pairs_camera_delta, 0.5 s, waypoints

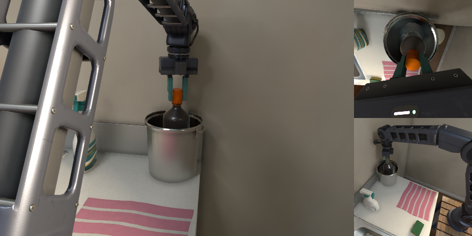R 1 -67 899, -3 94 33, 98 -3 19, 32. Camera 497, 3 -94 -33

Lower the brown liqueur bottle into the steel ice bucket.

position x=-1 y=+29 z=+9 grip=-32
